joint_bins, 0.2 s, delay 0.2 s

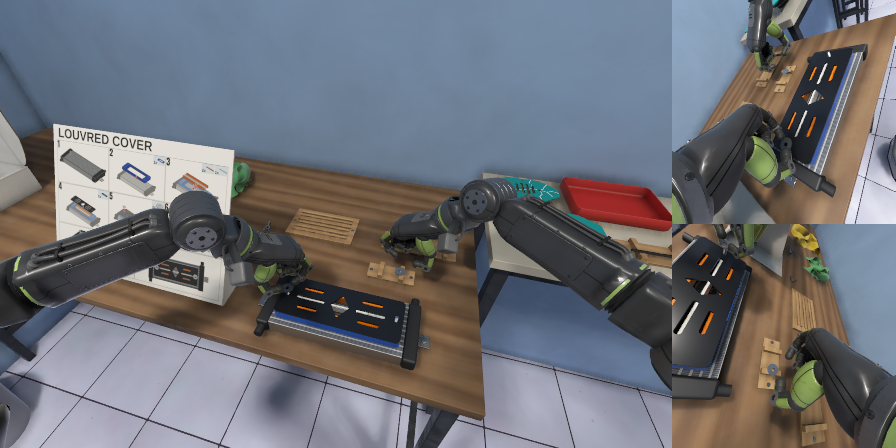R joints 76 17 -77 68 88 -59 -26, 574 14 46, 1 -1 -100, 34 94 0, 19, tips 17 23 107, 17 70 108, 6 43 74, -10 40 66, -22 39 59. L joints 50 66 -53 120 72 -61 10, 434 216 59, -2 -2 -100, -77 64 1, 6, tips 18 -32 107, 18 -61 108, 6 -44 65, -10 -43 57, -22 -41 52. Torso joints 328. Base. Camera 104 25 526, 73 21 -64, 28 -96 0

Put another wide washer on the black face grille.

127 127 123 126 130 133 126 51 128 128 128 128 128 128 128 128 128 128 128 128 128 128 128 128 128 128 128 128 128 128 0 128 128 128 128 128 128 128 128 128 128 128 128 128 128 128 128 128 128 128
